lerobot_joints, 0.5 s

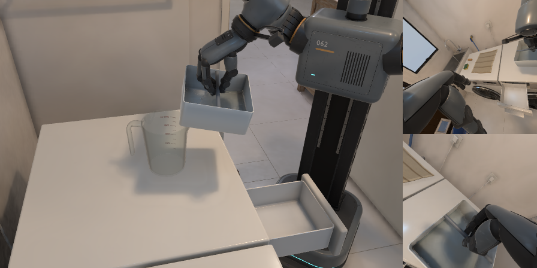R joints 128 51 -109 67 -85 96 -103, 626 -172 363, -9 -7 -99, 65 -76 -1, 4, tips 17 33 123, 24 54 124, 6 52 124, -13 49 121. L joints 135 81 -83 84 -75 98 -147, 472 187 548, 0 0 -100, -100 0 0, 96, tips 17 13 122, 29 -106 123, 6 -107 125, -18 -107 121. Torso joints 526. Camera 1290 203 760, -70 -43 -57, -53 85 1
{"right_j1.pos": 127.8, "right_j2.pos": 51.0, "right_j3.pos": -109.3, "right_j4.pos": 66.5, "right_j5.pos": -85.2, "right_j6.pos": 95.8, "right_j7.pos": -102.8, "right_grip.pos": 4, "right_thumb_x.pos": 17.1, "right_thumb_y.pos": 33.0, "right_thumb_z.pos": 123.4, "right_index_x.pos": 24.1, "right_index_y.pos": 54.0, "right_index_z.pos": 124.3, "right_middle_x.pos": 5.6, "right_middle_y.pos": 52.1, "right_middle_z.pos": 123.9, "right_ring_x.pos": -12.7, "right_ring_y.pos": 49.0, "right_ring_z.pos": 121.0, "left_j1.pos": 135.0, "left_j2.pos": 81.3, "left_j3.pos": -83.3, "left_j4.pos": 84.2, "left_j5.pos": -75.4, "left_j6.pos": 98.0, "left_j7.pos": -146.5, "left_grip.pos": 100, "left_thumb_x.pos": 16.9, "left_thumb_y.pos": 12.7, "left_thumb_z.pos": 122.0, "left_index_x.pos": 29.1, "left_index_y.pos": -106.0, "left_index_z.pos": 123.5, "left_middle_x.pos": 5.6, "left_middle_y.pos": -106.9, "left_middle_z.pos": 124.6, "left_ring_x.pos": -18.0, "left_ring_y.pos": -107.0, "left_ring_z.pos": 121.0, "t1.pos": 526.3}

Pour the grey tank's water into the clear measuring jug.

{"right_j1.pos": 126.9, "right_j2.pos": 59.5, "right_j3.pos": -114.7, "right_j4.pos": 63.3, "right_j5.pos": -88.6, "right_j6.pos": 94.9, "right_j7.pos": -112.9, "right_grip.pos": 0, "right_thumb_x.pos": 21.6, "right_thumb_y.pos": 70.3, "right_thumb_z.pos": 105.3, "right_index_x.pos": 22.1, "right_index_y.pos": 33.3, "right_index_z.pos": 113.5, "right_middle_x.pos": 5.6, "right_middle_y.pos": 44.1, "right_middle_z.pos": 119.8, "right_ring_x.pos": -12.0, "right_ring_y.pos": 42.8, "right_ring_z.pos": 118.0, "left_j1.pos": 135.0, "left_j2.pos": 81.4, "left_j3.pos": -83.2, "left_j4.pos": 84.4, "left_j5.pos": -75.4, "left_j6.pos": 98.0, "left_j7.pos": -146.5, "left_grip.pos": 100, "left_thumb_x.pos": 16.9, "left_thumb_y.pos": 12.7, "left_thumb_z.pos": 122.0, "left_index_x.pos": 29.1, "left_index_y.pos": -106.0, "left_index_z.pos": 123.5, "left_middle_x.pos": 5.6, "left_middle_y.pos": -106.9, "left_middle_z.pos": 124.6, "left_ring_x.pos": -18.0, "left_ring_y.pos": -107.0, "left_ring_z.pos": 121.0, "t1.pos": 527.1}
